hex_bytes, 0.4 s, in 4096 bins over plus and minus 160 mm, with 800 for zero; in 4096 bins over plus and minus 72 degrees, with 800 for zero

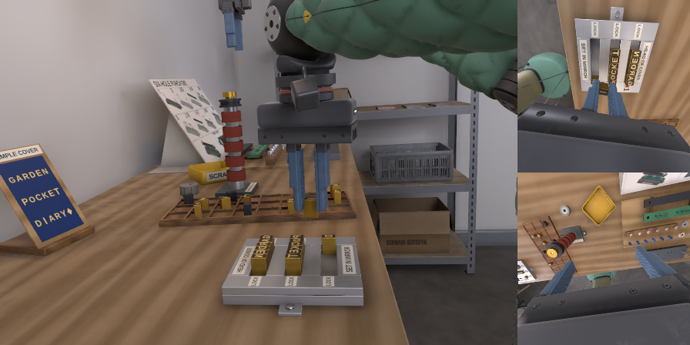R -49 -96 1101, 0 100 0, 10 0 100, 110. L 54 146 527, -1 100 1, -94 -1 34, 17. Camera 234, -1 20 98, 100 7 0

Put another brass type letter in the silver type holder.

80980880780080080000084A72E97E7F9805701FFF
